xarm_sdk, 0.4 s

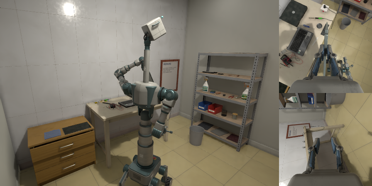R 403 -56 618, 94 9 -32, -32 -5 -95, 36. L 499 274 1249, 62 1 -79, 1 -100 0, 7. Base. Camera -1184 -669 1532, 82 51 -27, 53 -85 0
right.set_servo_cartesian([403.4, -56.5, 618.2, -108.6, -0.9, -84.5])
right.set_gripper_position(321)
left.set_servo_cartesian([499.4, 273.8, 1249.3, -179.7, -38.0, 0.5])
left.set_gripper_position(66)
base.move(0.0, 0.0, 0.0)

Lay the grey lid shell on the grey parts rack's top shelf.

right.set_servo_cartesian([406.8, -57.5, 616.1, -108.8, -0.9, -84.5])
left.set_servo_cartesian([505.9, 271.7, 1247.1, -179.6, -37.6, 0.5])
left.set_gripper_position(3)
base.move(76.1, -9.9, -6.5)
